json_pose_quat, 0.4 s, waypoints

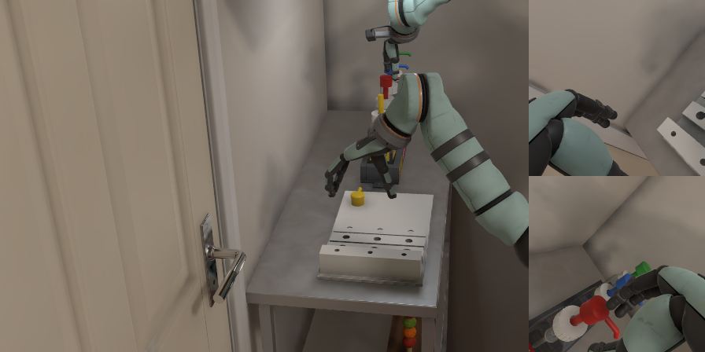R 574 -214 224, 3 -6 -100, 42 -91 7, 37, tips 12 15 105, 20 64 106, 6 66 107. L 491 293 190, 0 1 -100, -100 -9 0, 81, tips 13 10 103, 18 -89 104, 3 -89 105. Base. Camera 121 1466 828, 38 -81 -44, -92 -39 -7
{"right": {"position": [0.574, -0.214, 0.224], "rotation": [0.033, 0.976, 0.213, 0.010], "gripper": 0.037, "thumb": [0.012, 0.015, 0.105], "index": [0.020, 0.064, 0.106], "middle": [0.006, 0.066, 0.107]}, "left": {"position": [0.491, 0.293, 0.190], "rotation": [0.001, -0.737, 0.676, 0.003], "gripper": 0.081, "thumb": [0.013, 0.010, 0.103], "index": [0.018, -0.089, 0.104], "middle": [0.003, -0.089, 0.105]}, "base": [0.000, 0.000, 0.000]}

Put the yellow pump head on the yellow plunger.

{"right": {"position": [0.564, -0.214, 0.229], "rotation": [0.033, 0.977, 0.212, 0.008], "gripper": 0.043, "thumb": [0.012, 0.012, 0.105], "index": [0.020, 0.067, 0.106], "middle": [0.005, 0.067, 0.106]}, "left": {"position": [0.490, 0.293, 0.190]}}
